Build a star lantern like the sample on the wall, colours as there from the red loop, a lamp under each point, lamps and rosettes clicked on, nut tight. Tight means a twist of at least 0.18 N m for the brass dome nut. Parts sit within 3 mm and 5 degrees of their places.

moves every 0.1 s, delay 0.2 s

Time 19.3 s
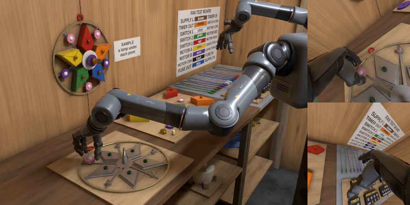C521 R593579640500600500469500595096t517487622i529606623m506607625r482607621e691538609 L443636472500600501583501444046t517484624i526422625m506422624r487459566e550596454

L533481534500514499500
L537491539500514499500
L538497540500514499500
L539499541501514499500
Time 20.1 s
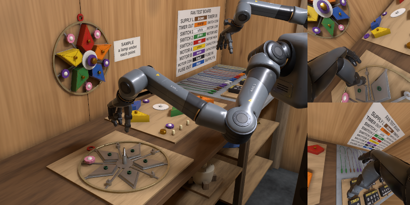C521 R593579640500600500469500595096t517487622i529606623m506607625r482607621e691538609 L471622499500600500556500417047t517485624i526422625m506421624r487460566e562599447

L539500541501514499500
L539500541500514499500
L538500541500514499500
L538501541501514499500e497501501
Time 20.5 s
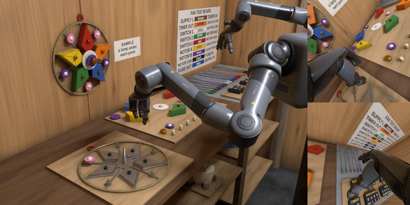C521 R593579640500600500469500595096t517487622i529606623m506607625r482607621e691538609 L489622516500600500538500407047t517485624i526422625m506421624r487460566e566602446

L537502540501513500500
L536507538500513500500
L533512535500513499500
L523516525500509499500
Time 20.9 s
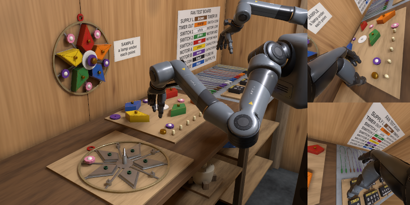C521 R593579640500600500469500595096t517487622i529606623m506607625r482607621e691538609 L506623533501600500518500402047t517485624i526422625m506421624r487460566e565602447

L513517514501505500500
L505512505
L502505501501501500500
hold
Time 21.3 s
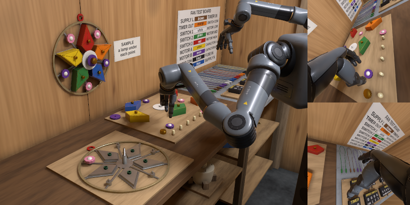C521 R593579640500600500469500595096t517487622i529606623m506607625r482607621e691538609 L517629544501600499504499400047t517485624i526422625m506421624r487460566e564604449

hold
hold
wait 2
L499506500
L499514500499500500500
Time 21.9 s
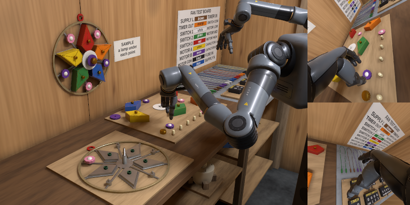C521 R593579640500600500469500595096t517487622i529606623m506607625r482607621e691538609 L518631544501600500503500400047t517485624i526422625m506421624r487460566e564604449

L500521501
L500524501
L500521500
L500517500t500496500i500503500m500502500
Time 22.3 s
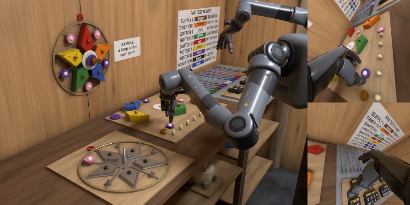C521 R593579640500600500469500595096t517487622i529606623m506607625r482607621e691538609 L517636544501600499503499400047t517485624i526422625m506421624r487460566e565605449

L500510500t500494500i500505500m500505500
L500504500
Lt500495500i500505500m500505500
Lt500496500i500505500m500504500
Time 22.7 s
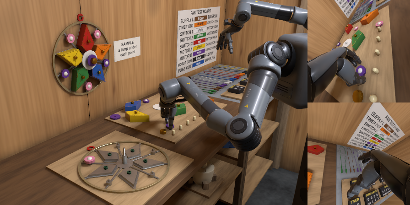C521 R594579640500600500469500595096t517487622i529606623m506607625r482607621e691538609 L517643544501600499503499400044t517483624i526423625m506422624r487460566e567606450

Lt500496500i500505500m500504500
Lt500495500i500505500m500504500
Lt500500499i500501500m500505500
Lt500497499i500501500m500501500
